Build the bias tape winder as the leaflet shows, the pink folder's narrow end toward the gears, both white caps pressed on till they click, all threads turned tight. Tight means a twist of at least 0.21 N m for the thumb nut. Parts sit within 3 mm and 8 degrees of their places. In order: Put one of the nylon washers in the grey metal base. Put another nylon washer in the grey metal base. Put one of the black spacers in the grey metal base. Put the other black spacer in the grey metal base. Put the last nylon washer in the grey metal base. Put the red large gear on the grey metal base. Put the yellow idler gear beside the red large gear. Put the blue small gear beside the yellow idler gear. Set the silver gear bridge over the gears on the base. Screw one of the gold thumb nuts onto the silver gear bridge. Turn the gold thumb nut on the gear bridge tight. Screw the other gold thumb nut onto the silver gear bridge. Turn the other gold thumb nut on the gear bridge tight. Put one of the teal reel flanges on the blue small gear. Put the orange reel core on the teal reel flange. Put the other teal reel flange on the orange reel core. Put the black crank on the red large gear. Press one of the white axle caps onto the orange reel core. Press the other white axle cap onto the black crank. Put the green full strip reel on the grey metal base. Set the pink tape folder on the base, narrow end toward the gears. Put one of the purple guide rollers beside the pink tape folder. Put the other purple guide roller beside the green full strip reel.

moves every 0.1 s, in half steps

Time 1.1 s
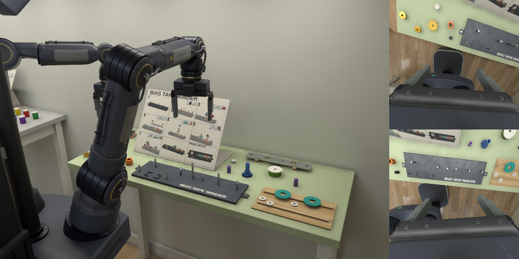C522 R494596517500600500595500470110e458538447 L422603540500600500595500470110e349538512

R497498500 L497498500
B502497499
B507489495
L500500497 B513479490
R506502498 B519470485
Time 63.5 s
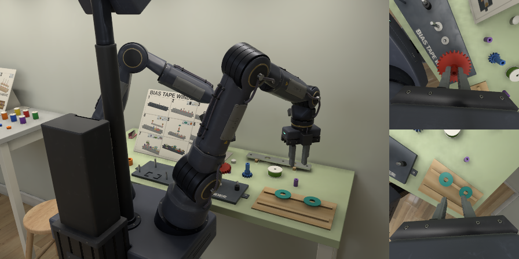C522 R580631496500600500598500519033e527539448 L517642520500600500586500552016e448544520

hold
L497498499502500499500
L497498499
hold
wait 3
L496496500
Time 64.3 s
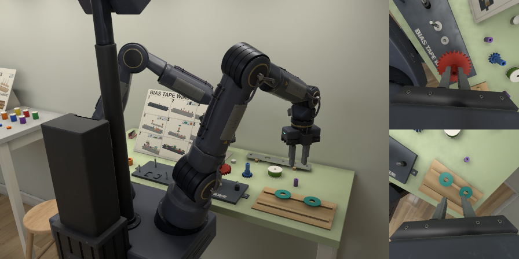C522 R580631496500600500598500519033e527539448 L517642520500600500586500552016e448545520

hold
hold
hold
L498510501
L498522501
L497522499
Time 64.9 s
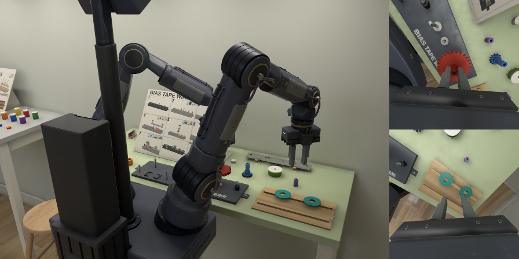C522 R580631496500600500598500519033e527539449 L517645520500600500586500552016e449545520

L497520499
L497530499
L497544499
L499544498
L497538499
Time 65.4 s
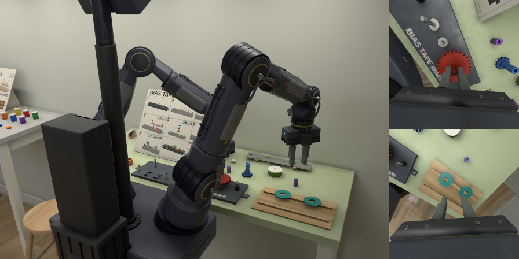C522 R580631496500600500598500519033e527539449 L516654520500600500586500552016e454548520

L497520499
hold
hold
L498500501500500500510
hold
hold
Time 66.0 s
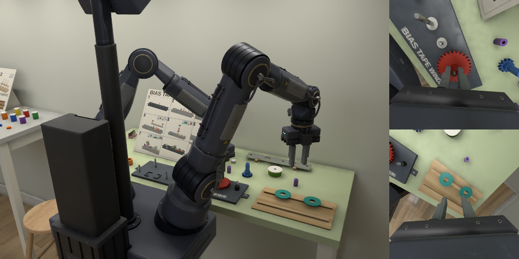C522 R580631496500600500598500519033e527539448 L516657520500600500586500552016e455549520

hold
hold
L497498499
hold
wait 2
L499478498
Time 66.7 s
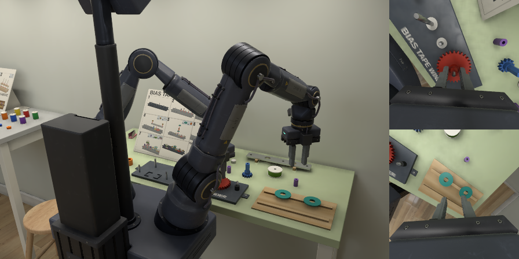C522 R580631496500600500598500519033e527539448 L516657520500600500586500552026e455549520

L496454500
L484436504
L470432512500500500540
L447448525500500500540
L425470534500498500540
